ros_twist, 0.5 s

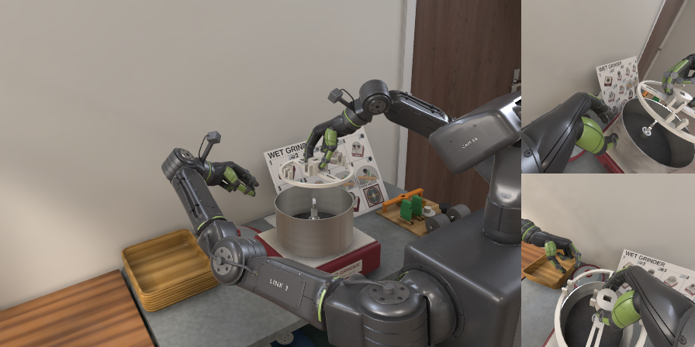R 533 -14 325, 0 44 -90, 100 0 0, 34, tips 15 22 124, 24 70 125, 6 72 125, -10 42 56, -22 41 51. L 618 138 264, -40 -62 -67, -84 54 1, 26, tips 15 -26 124, 24 -67 125, 6 -68 125, -10 -40 66, -21 -39 59. Base. Camera -290 590 748, 81 -43 -40, -50 -86 -8

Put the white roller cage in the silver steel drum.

right_twist: {linear: {x: 0.002, y: 0.016, z: -0.111}, angular: {x: 0.00, y: 0.00, z: 0.00}}
right_gripper: {position: 0.019}
right_thumb: {thumb_x: 0.002, thumb_y: -0.001, thumb_z: 0.000}
right_index: {index_x: 0.000, index_y: 0.000, index_z: 0.000}
right_middle: {middle_x: 0.000, middle_y: 0.000, middle_z: 0.000}
right_ring: {ring_x: 0.000, ring_y: 0.000, ring_z: 0.000}
right_little: {little_x: 0.000, little_y: 0.000, little_z: 0.000}
left_twist: {linear: {x: 0.000, y: -0.001, z: 0.000}, angular: {x: 0.00, y: 0.00, z: 0.00}}
left_gripper: {position: 0.026}
left_thumb: {thumb_x: 0.000, thumb_y: 0.000, thumb_z: 0.000}
left_index: {index_x: 0.000, index_y: 0.000, index_z: 0.000}
left_middle: {middle_x: 0.000, middle_y: 0.000, middle_z: 0.000}
left_ring: {ring_x: 0.000, ring_y: 0.000, ring_z: 0.000}
left_little: {little_x: 0.000, little_y: 0.000, little_z: 0.000}
cmd_vel: {linear: {x: 0.000, y: 0.000}, angular: {z: 0.000}}
